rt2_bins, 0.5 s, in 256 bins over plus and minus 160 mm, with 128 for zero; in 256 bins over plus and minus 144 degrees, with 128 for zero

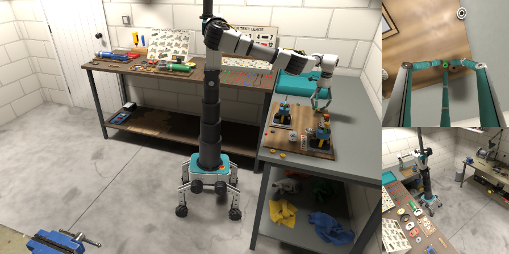R 659 -13 892, 0 0 -100, 91 41 0, 31, tips 0 -22 199, 19 11 200, -19 11 199. Base. Camera 22 -1445 1658, -9 83 -54, 100 9 -2

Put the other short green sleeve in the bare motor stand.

0 128 128 122 128 128 128 255 128 139 126 115 121 125 141 120 125 128 128 128
